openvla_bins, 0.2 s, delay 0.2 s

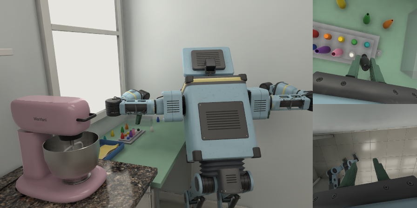R 759 89 1608, 3 97 23, 98 1 -19, 42. L -135 133 1667, -21 92 32, 36 -23 90, 25. Base. Camera 609, -3 -97 -24

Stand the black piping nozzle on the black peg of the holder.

128 128 128 128 128 128 98 129 133 130 128 128 128 46 128 128 128
